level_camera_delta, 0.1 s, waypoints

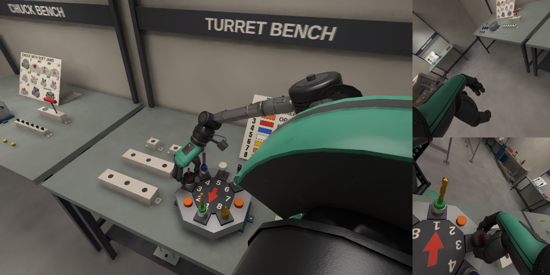R -60 561 481, 4 100 -1, -86 3 -51, 34, tips 12 21 124, 24 70 125, 6 71 125, -10 40 59, -21 39 54. L -607 231 -119, 1 100 -1, 79 -1 -62, 43, tips 15 -17 125, 24 -76 125, 6 -76 125, -10 -41 66, -22 -39 59. Base. Head -51 38. Camera 679, 0 62 79, 100 0 0

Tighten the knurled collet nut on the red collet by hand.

R500500498501574500486t506520496i499491498m500492498r500500499l500501498 L500501500501500500501t500501500m500500500r500500500l501500500 B499500500
